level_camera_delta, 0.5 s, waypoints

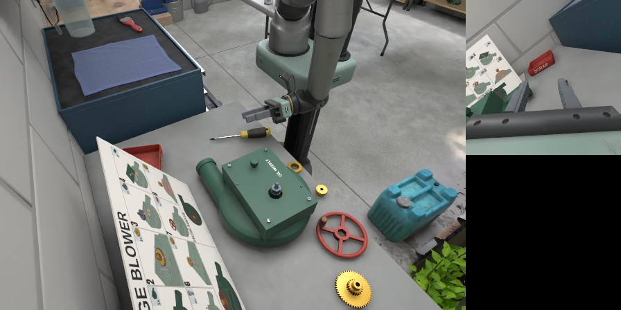R 37 528 637, -96 13 -25, -16 48 86, 48. Camera 629, -1 74 67, 100 2 0

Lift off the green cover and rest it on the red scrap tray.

R458473441450482449500
